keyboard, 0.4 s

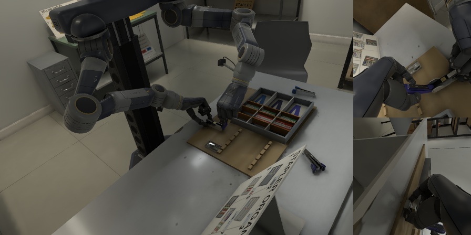R 28 625 757, 54 71 -46, 69 -5 72, 10, tips 15 28 124, 16 62 125, 7 44 68, -10 42 60, -21 41 54. L 97 567 685, -1 100 1, 73 0 69, 10, tips 15 -29 124, 15 -63 126, 6 -44 65, -10 -42 58, -22 -41 53. Base. Camera 1397, -10 61 79, 99 16 0

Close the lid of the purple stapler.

R> x10 thumb 0 -1 1 index -1 1 0 L> a27 w28 i6 j5 x10 thumb -1 0 -1 ring 1 0 1
